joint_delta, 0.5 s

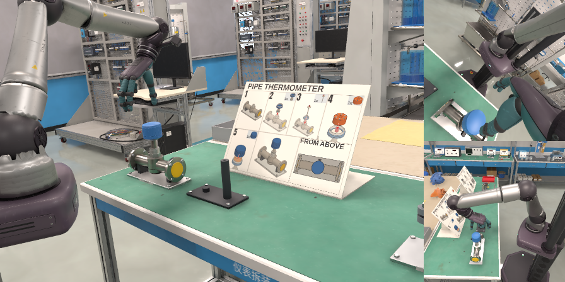R joints -67 38 -41 72 20 115 172, 367 278 1046, 0 0 -100, -83 -56 0, 90, tips 15 -6 124, 24 99 125, 6 99 126, -10 40 66, -21 40 59. Torso joints 633. Base. Camera 190 -858 1214, 31 92 -26, 94 -34 -8

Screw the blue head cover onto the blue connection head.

R473449490549477500505501t500500500i499501501m500500500r500500500l500500500 B500500500
